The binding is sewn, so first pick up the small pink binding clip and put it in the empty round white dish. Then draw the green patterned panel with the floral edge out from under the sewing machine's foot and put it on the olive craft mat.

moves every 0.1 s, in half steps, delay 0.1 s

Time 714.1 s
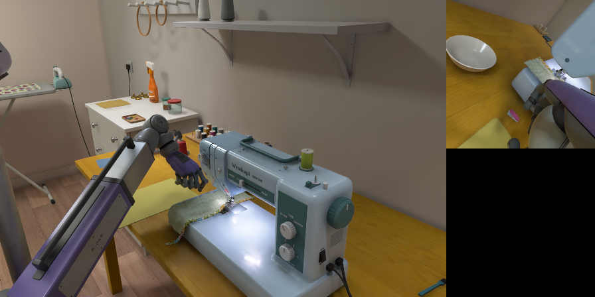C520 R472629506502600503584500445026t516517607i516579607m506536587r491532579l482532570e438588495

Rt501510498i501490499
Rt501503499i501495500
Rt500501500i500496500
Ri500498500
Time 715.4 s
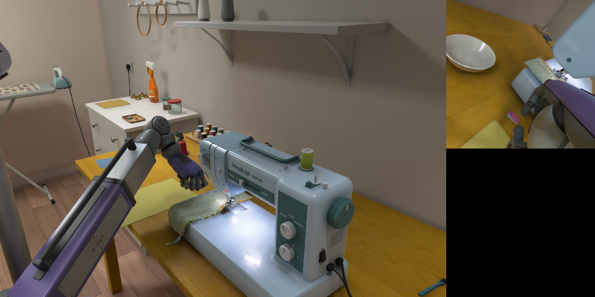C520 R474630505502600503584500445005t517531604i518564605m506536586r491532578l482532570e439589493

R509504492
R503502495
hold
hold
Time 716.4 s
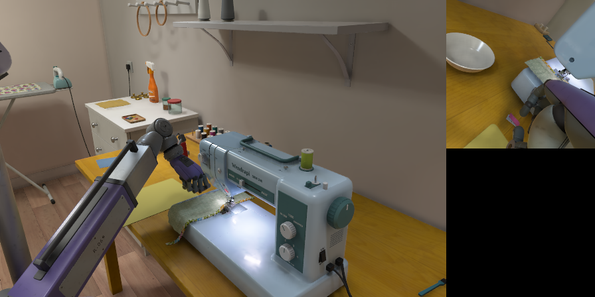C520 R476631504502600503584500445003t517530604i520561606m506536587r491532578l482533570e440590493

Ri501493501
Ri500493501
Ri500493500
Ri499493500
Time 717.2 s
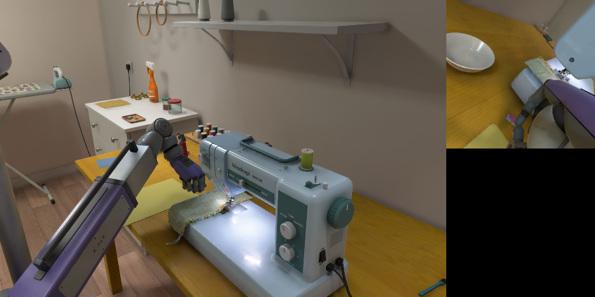C520 R476631504502600503584500445000t517530604i520544607m506536587r491532578l482533570e440590493

Ri500493499
Ri499493498
Ri500503504
Ri500505504
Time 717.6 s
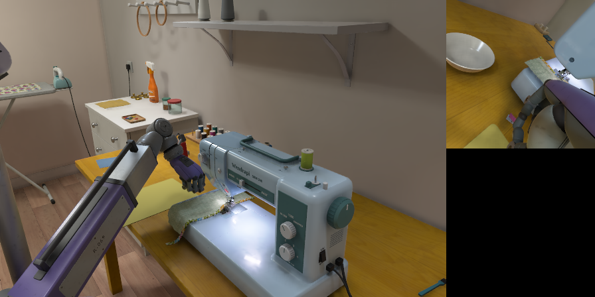C520 R476631504502600503584500445000t517529605i520540609m506536587r491532578l482533570e440590493

Ri500506505
Ri500504504
Ri500504503
Ri500504503
Ri500505503
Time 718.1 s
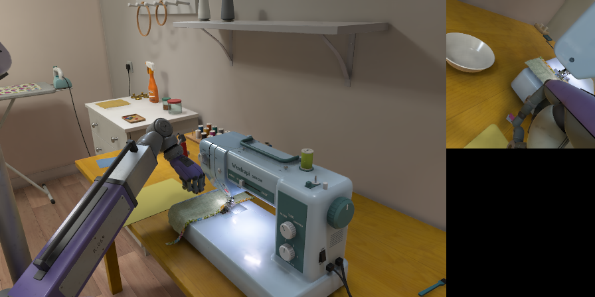C520 R476631504502600503584500445000t517530604i520547615m506536587r491532578l482533570e440590493

Ri500504503
Ri500504503
Ri500504502
Ri500506502
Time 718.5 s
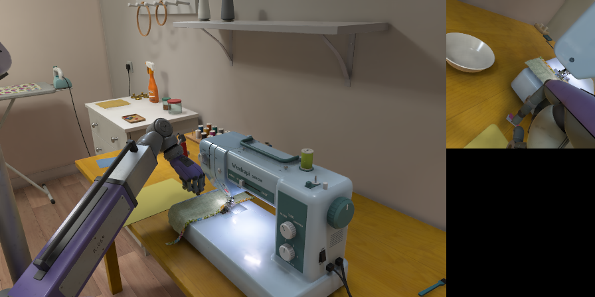C520 R476631504502600503584500445000t517530604i520553619m506536587r491532578l482533570e440590493

Ri500507502
hold
R499500496
R499504494i500502501
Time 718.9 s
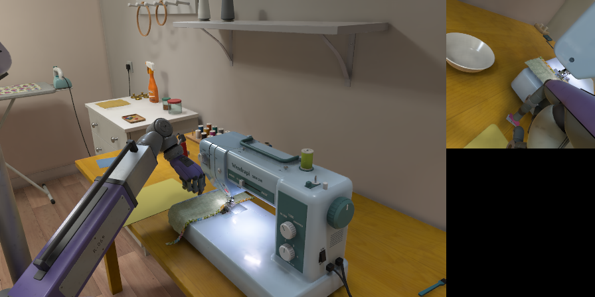C520 R476631504502600503584500445003t517530604i520560621m506536587r491532578l482533570e440590493

hold
R501502496i501502501
Ri501502501
hold
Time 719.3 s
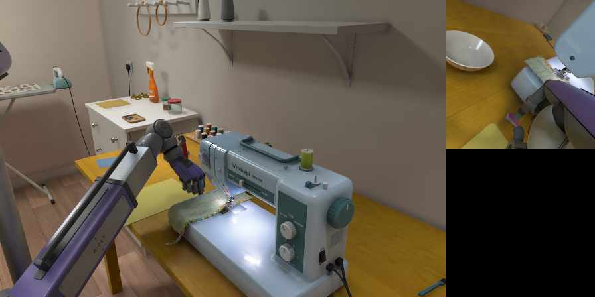C520 R475632503502600503584500445004t517530604i521562623m506536587r491532578l482533570e440591492

Ri500501500
R500498498
R497498496
R497500496
R497506496
R500510498
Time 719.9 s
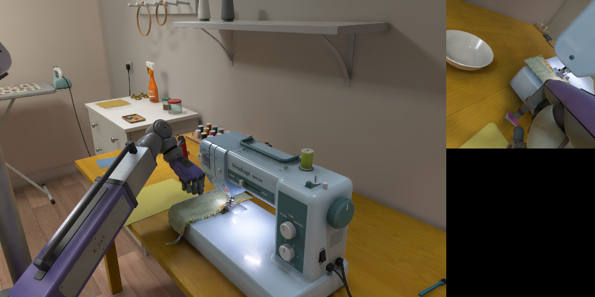C520 R475632503502600503584500445005t517530604i521564623m506536587r491532578l482533570e440591492

hold
R502502502
R503500505
R507500513
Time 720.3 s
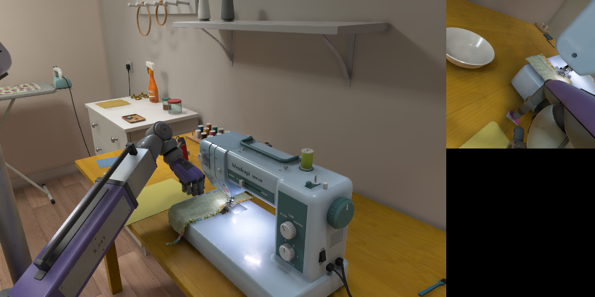C520 R475633503502600503584500445005t517530604i521564623m506536587r491532578l482533570e440592491

R512500520i500502500
R515500525i500504500
R518500527i500507501
R516500527i501507501
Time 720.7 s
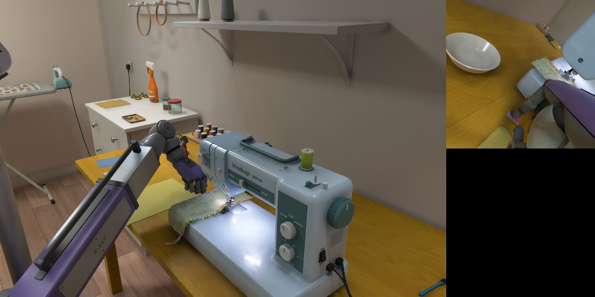C520 R477633507502600503584500445006t517530604i521566623m506536587r491532578l482533570e442592495

R515500525
R512500520i501502500
R509500515
R506500507
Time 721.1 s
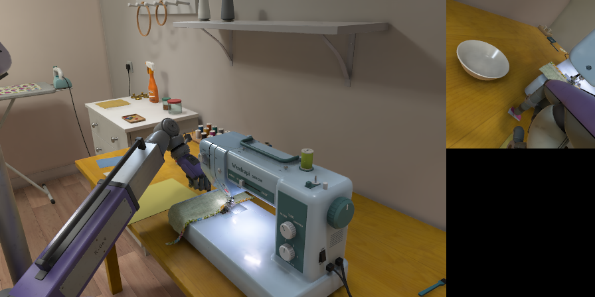C520 R480633511502600503584499445009t517530604i522571624m506536587r491532578l482533570e444592500

hold
hold
hold
R500490498
R500484498
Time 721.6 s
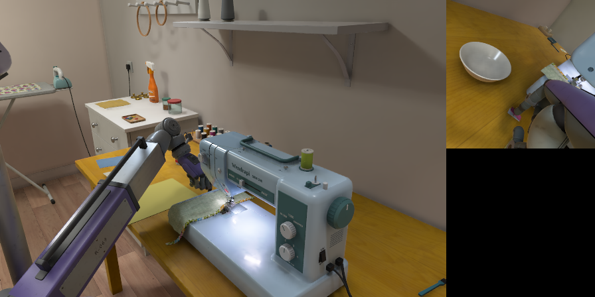C520 R481633512502600503584499445009t517530604i522571624m506536587r491532578l482533570e445592501

R500484498
hold
hold
R502498498
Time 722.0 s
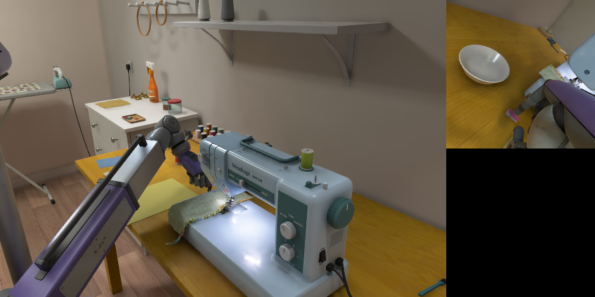C520 R481631512502600503584500445008t517530604i522571624m506536587r491532578l482533570e445590501

hold
Ri494516495
Ri493513489
Ri495506484
Ri499495485
Ri501491491
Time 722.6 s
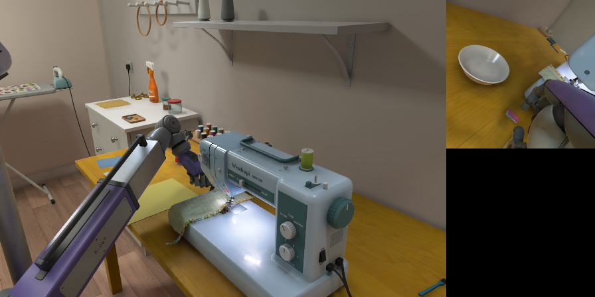C520 R481631512502600503584500445014t517530604i516582614m506536587r491532578l482533570e445590501

Ri501490496
Ri501491499
R504502497498500502500i500495500
R508504498t500499500i500495500
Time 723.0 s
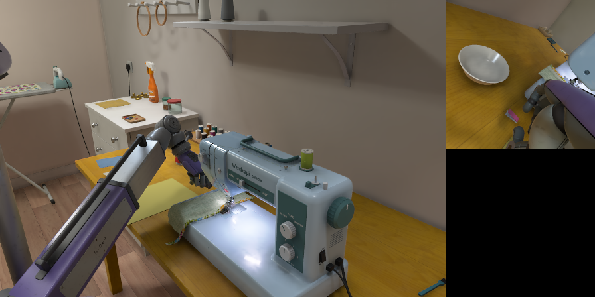C520 R481631512502600503584500445009t517530604i517571605m506536587r491532578l482533570e445590501

R510504498496500503500i500498500
R508504498t500502498i501493497m500500499r500499498l501500499
R507504496496502503500t500499500i500499500m500501500r500499500l500500501
R505502497t500501499i500497499m500501500
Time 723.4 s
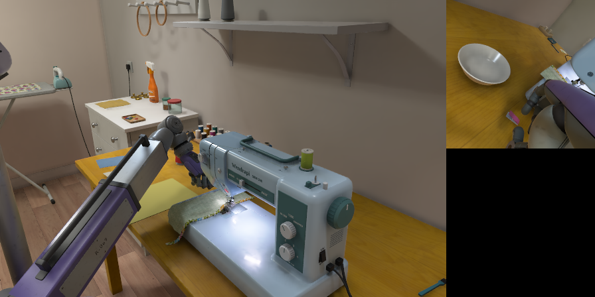C520 R482632512501600501584500445006t517530604i518566605m506536587r491532578l482533570e447591502

R504500499t500499501i500501501m500500501
hold
Rr500500499
Rl501500500
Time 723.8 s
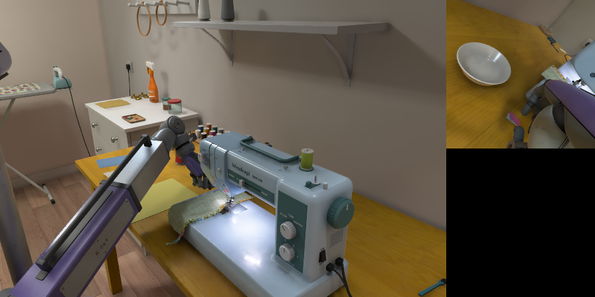C520 R483633512500600500583500444006t517530604i518565605m506536587r491531578l482532570e448591502

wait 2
R507508493
R514516489500502500500
R516524489
R513526491
R507526494
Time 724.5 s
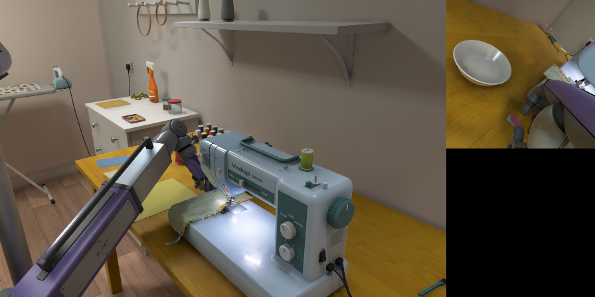C520 R485635511500600500583500444006t517530604i518565605m506536587r491531578l482532570e450593501

R504522497
R502512498
hold
R500502498
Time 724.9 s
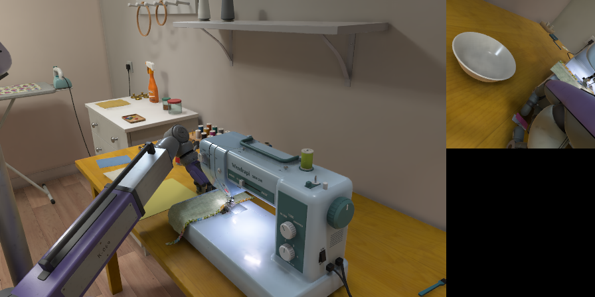C520 R486640510500600500583500444006t517530604i518565604m506536587r491531578l482532570e451597501

hold
Ri499501501
Rt500503500i500498500
Rt500505500i500496500
hold
Rt500503500i500496500
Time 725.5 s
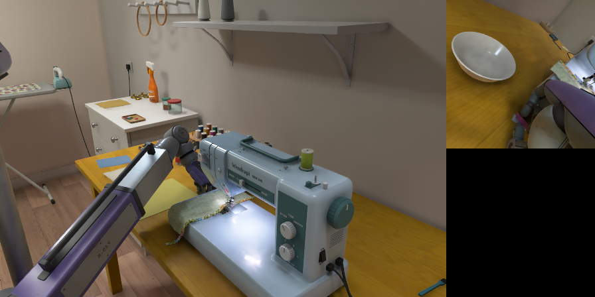C520 R486640510500600500583500444001t517533604i518562604m506536587r491531578l482532570e451597501

Rt500502500i500496500
Rt500502500
Rt500502500i500496500
Rt500503500i500496499
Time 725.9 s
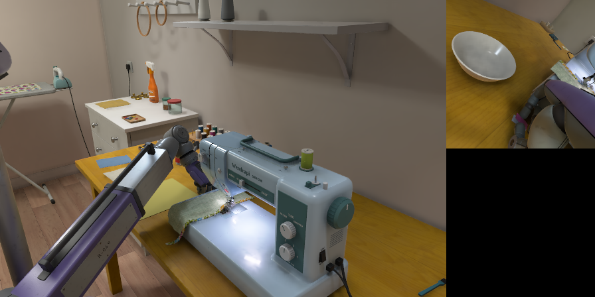C520 R486640510500600500583500444000t517536604i519558603m506536587r491531578l482532570e451597501

Rt500500499i500499500
Rt501502498i501498498m500499497r500500497l501500498
Rt501503498m500498496r500499496l501499496
Rt501504498i501496498m500498496r500499496l502499496
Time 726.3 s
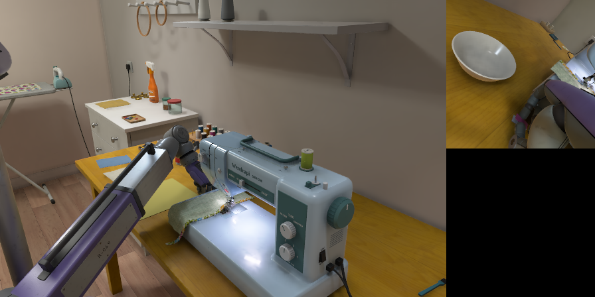C520 R486640510500600500583500444000t517537603i519557603m506536586r491531577l482532569e451597501

Rm500498496r500499496l502499496
Rt500503499m500498496r500499496l501500496
Rm500498496r500499496l501499496
R500498500m500499496r500499496l501500497
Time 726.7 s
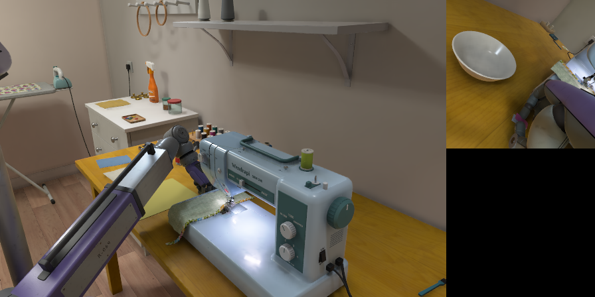C520 R486640510500600500583500444000t518537604i520557603m507533581r492530573l483531563e451597501

R500492500m500499496r500499496l501500497
R500484498
R502476498m500500497r500500496
R502474498
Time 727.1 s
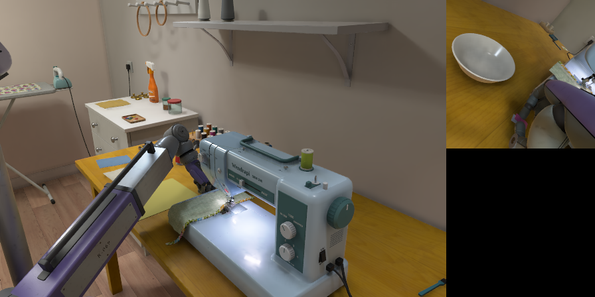C520 R486638510500600500583500444000t517537604i520556603m507532576r492529569l484531560e451596501

R500474500
R500476498m500500498r500500497
R500484498
R500492498
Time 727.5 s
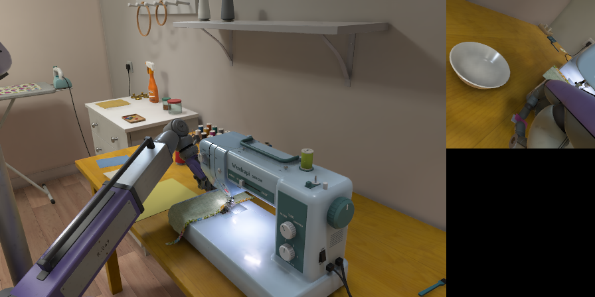C520 R486634510500600500583500444000t517537604i520556603m507532574r492529567l484531559e451592501

hold
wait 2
R509488506
R521480514
R538470525499500496500
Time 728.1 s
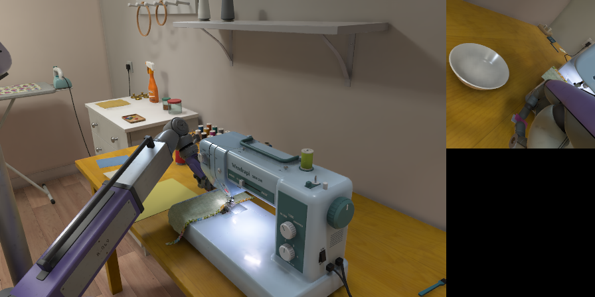C520 R486633510500600500583500444000t517537604i520556603m507532573r492529567l484531559e451591501

R551470531497500495500
R560478535494500489500
R566488534491500487500
R568496533491500484500
